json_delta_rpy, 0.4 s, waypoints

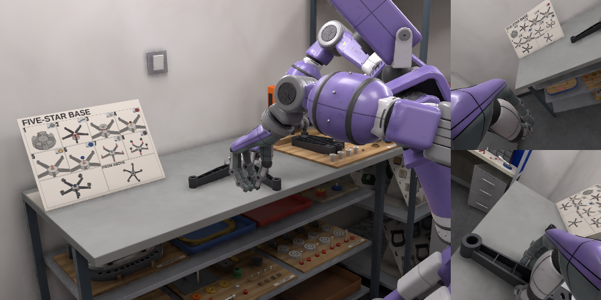R 508 -262 32, -1 5 -100, 74 67 2, 35, tips 14 21 124, 23 71 125, 6 72 125, -10 42 57. L 380 338 222, 0 0 -100, -97 24 0, 0, tips 14 -41 123, 21 -50 125, 4 -50 125, -13 -51 122. Base. Camera 151 1255 582, 29 -91 -29, -96 -29 -4

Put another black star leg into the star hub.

{"right": {"position": {"x": -7.0, "y": -5.5, "z": 40.2}, "rotation": {"roll": -0.2, "pitch": 0.1, "yaw": 0.3}, "grip": 0.38, "thumb": {"thumb_x": 0.1, "thumb_y": -0.5, "thumb_z": 0.0}, "index": {"index_x": 0.0, "index_y": 1.0, "index_z": 0.0}, "middle": {"middle_x": -0.1, "middle_y": -0.5, "middle_z": 0.0}, "ring": {"ring_x": 0.0, "ring_y": -2.2, "ring_z": 7.7}}, "left": {"thumb": {"thumb_x": 1.0, "thumb_y": -2.2, "thumb_z": -0.6}, "index": {"index_x": -0.2, "index_y": 2.7, "index_z": -0.8}, "middle": {"middle_x": 0.1, "middle_y": 1.1, "middle_z": -0.6}, "ring": {"ring_x": 0.0, "ring_y": 0.1, "ring_z": 0.0}}, "base": {"forward": 0.0, "left": -0.1, "turn_left": 0.0}}
